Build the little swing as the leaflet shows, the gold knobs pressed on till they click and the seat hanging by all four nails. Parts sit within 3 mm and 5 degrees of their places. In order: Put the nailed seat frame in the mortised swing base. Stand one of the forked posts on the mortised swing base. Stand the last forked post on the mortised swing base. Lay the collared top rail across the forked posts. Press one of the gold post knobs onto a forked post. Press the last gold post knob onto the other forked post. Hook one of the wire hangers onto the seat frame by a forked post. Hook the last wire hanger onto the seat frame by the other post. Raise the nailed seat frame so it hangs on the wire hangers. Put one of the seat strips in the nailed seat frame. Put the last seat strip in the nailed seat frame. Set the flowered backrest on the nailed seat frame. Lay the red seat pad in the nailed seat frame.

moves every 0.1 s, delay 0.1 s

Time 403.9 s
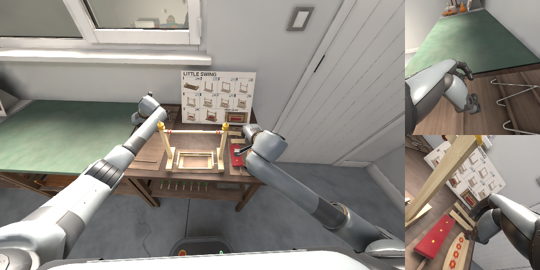C548 R548616344517595525495476597034t517522623i526572625m506572625r487540567e603605249 L414635401504589545598489513020t517479608i526428609m506456575r487460567e424596293

B509500500
B509500500
B510500500
B510500500
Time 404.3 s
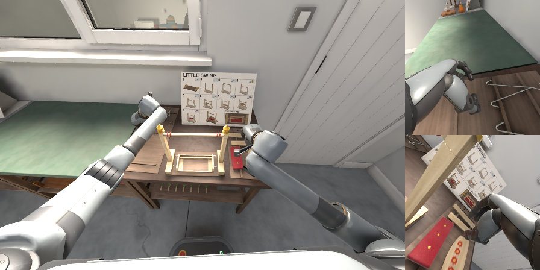C548 R548617344517595525495476597034t517522623i526572625m506572625r487540567e603605249 L414636401504589545598489513020t517479608i526428609m506456575r487460567e424596293

B510500500
B510500500
B511500500
B511500500
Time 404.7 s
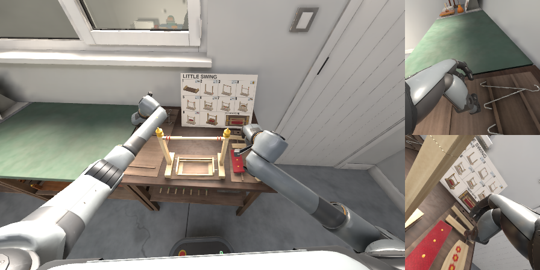C548 R548617344517595525495476597034t517522623i526572625m506572625r487540567e603605249 L414636401504589545598489513020t517479608i526428609m506456575r487460567e424596293

B511500500
B510500500
B510500500
B510500500
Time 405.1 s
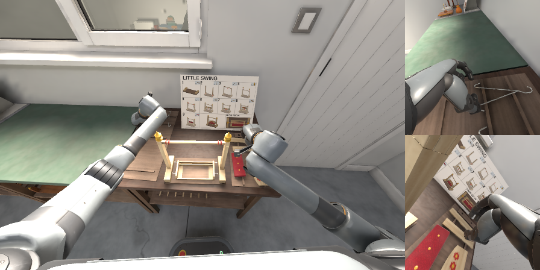C548 R548617344517595525495476597034t517522623i526572625m506572625r487540567e603605249 L414636400504589545598489513020t517479608i526428609m506456575r487460567e424596293

B509500499
B508500499
B507500500
B507500500
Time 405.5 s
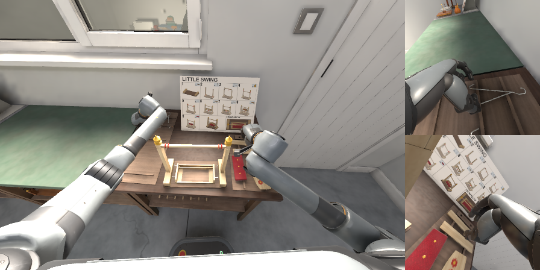C548 R548617344517595525495476597034t517522623i526572625m506572625r487540567e603605249 L414636400504589545598489513020t517479608i526428609m506456575r487460567e424596293

B506500500
B505500500
B504500500
B504500500
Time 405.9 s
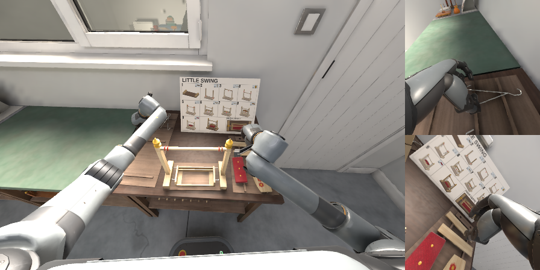C548 R548617344517595525495476597034t517522623i526572625m506572625r487540567e603605248 L414636400504589545598489513020t517479608i526428609m506456575r487460567e424596292

hold
hold
B501500500
hold
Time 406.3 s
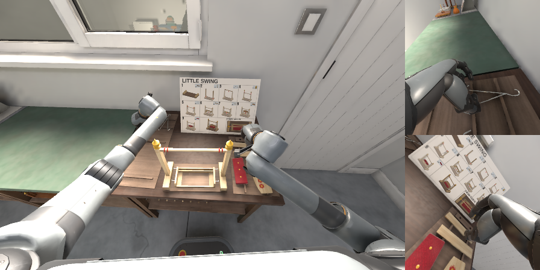C548 R548617344517595525495476597034t517522623i526572625m506572625r487540567e603605248 L414636400504589545598489513020t517479608i526428609m506456575r487460567e424596292

B501500500
B502500500
B503500500
B504500500
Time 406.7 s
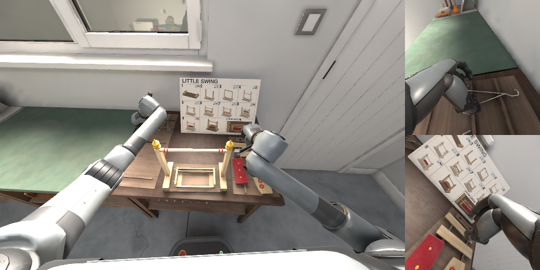C548 R548617344517595525495476597034t517522623i526572625m506572625r487540567e603605249 L414635401504589545598489513020t517479608i526428609m506456575r487460567e424596293

B505500500
B505500500
B505500500
B505500500
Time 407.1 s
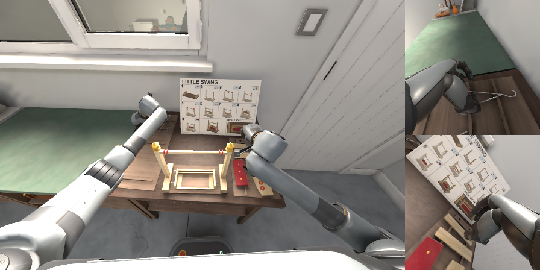C548 R548617344517595525495476597034t517522623i526572625m506572625r487540567e603605248 L414636400504589545598489513020t517479608i526428609m506456575r487460567e424596292

B505500500
B505500500
B504500500
B504500500
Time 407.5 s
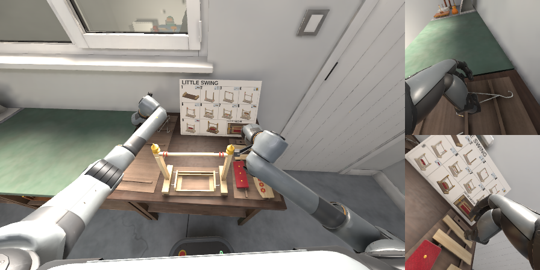C548 R548617344517595525495476597034t517522623i526572625m506572625r487540567e603605248 L414636401504589545598489513020t517479608i526428609m506456575r487460567e424596292

B503500500
B503500500
hold
B501500500
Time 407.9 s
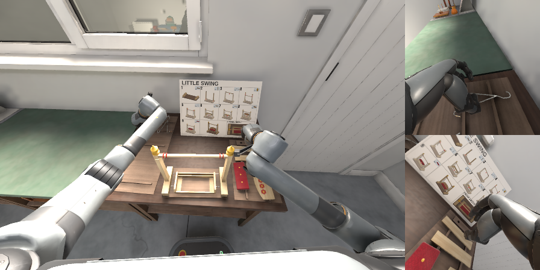C548 R548617344517595525495476597034t517522623i526572625m506572625r487540567e603605248 L414636401504589545598489513020t517479608i526428609m506456575r487460567e424596292

hold
hold
hold
hold
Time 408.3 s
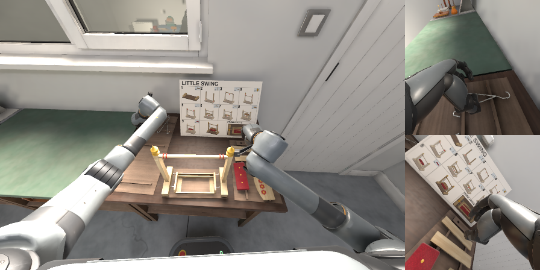C548 R548617344517595525495476597034t517522623i526572625m506572625r487540567e603605248 L414636401504589545598489513020t517479608i526428609m506456575r487460567e424596292

Le492495501
Le485491502
Le484489502
L500499500e485488503
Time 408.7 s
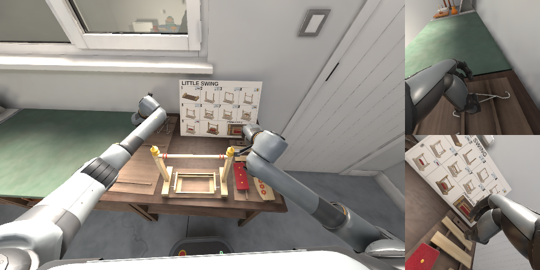C548 R548617344517595525495476597034t517522623i526572625m506572625r487540567e603605248 L414636401504589545598489513020t517479608i526428609m506456575r487460567e419593293

Le487489502
hold
hold
hold
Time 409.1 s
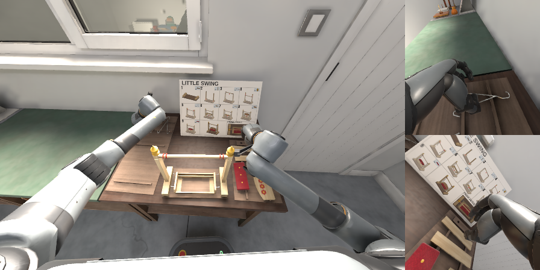C548 R548616344517595525495476597034t517522623i526572625m506572625r487540567e603605248 L414635401504589545598489513020t517479608i526428609m506456575r487460567e416590294

L509501499
L519502499
L528503499
L535504499
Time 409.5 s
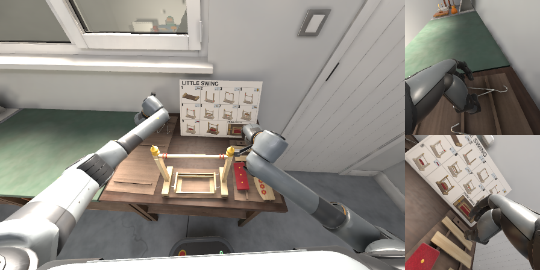C548 R548616344517595525495476597034t517522623i526572625m506572625r487540567e603605248 L421636400505589545598488513020t517479608i526428609m506456575r487460567e419591294

L540505499
L540505499e521499507
L533504499
L525503499
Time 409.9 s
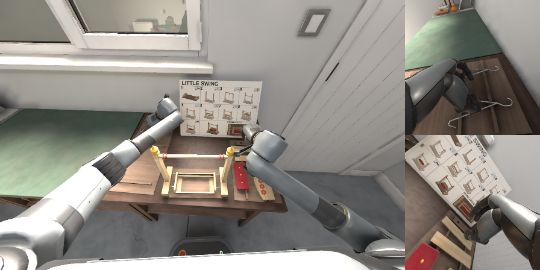C548 R548617344517595525495476597034t517522623i526572625m506572625r487540567e603605248 L437639399504589545598489513020t517479608i526428609m506456575r487460567e428591296

L518502499
L513501500
L507501500
hold
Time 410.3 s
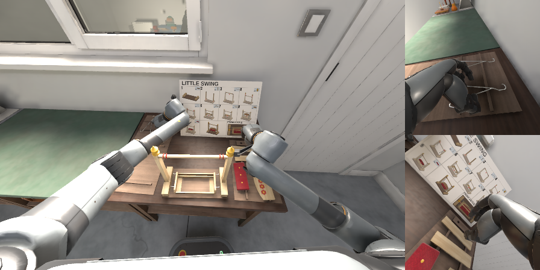C548 R548617344517595525495476597034t517522623i526572625m506572625r487540567e603605248 L443639399504589545598489513020t517479608i526428609m506456575r487460567e432591297

hold
L502502502
L504504504500500501500
L504505505
L503505505
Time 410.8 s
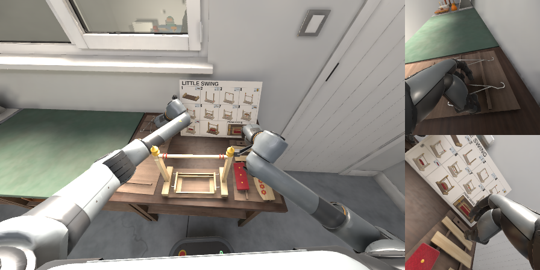C548 R548617344517595525495476597034t517522623i526572625m506572625r487540567e603605248 L444640400504589545599489513020t517479608i526428609m506456575r487460567e435590298

L502506503501500500500
L501506501
L500505500
L500503500
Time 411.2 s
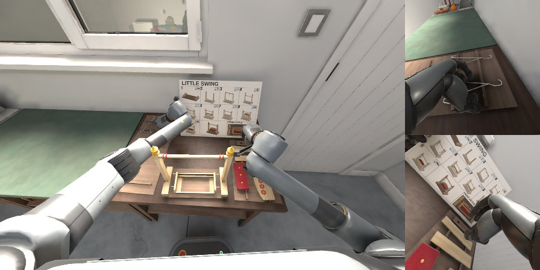C548 R548617344517595525495476597034t517522623i526572625m506572625r487540567e603605248 L445643402504589546599489513020t517479608i526428609m506456575r487460567e437590299

L500502500
hold
hold
Lt500496500i499505500
L500502499500500500500
